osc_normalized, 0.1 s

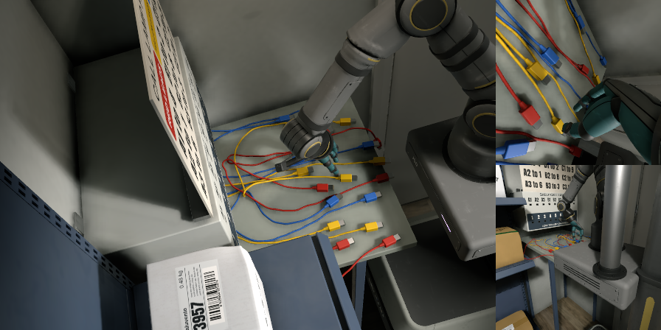R 339 -97 891, -29 32 -90, -30 -92 -23, 14, tips 13 20 105, 12 58 105, 5 36 62. Base. Camera 509 484 1883, 2 -55 -84, -96 23 -17

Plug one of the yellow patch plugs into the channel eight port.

[-0.007, 0.026, -0.034, -0.092, 0.027, 0.000, 0.65, 0.000, 0.000, 0.000, 0.000, 0.000, 0.000, 0.000, 0.000, 0.000, 0.000, 0.000, 0.000]
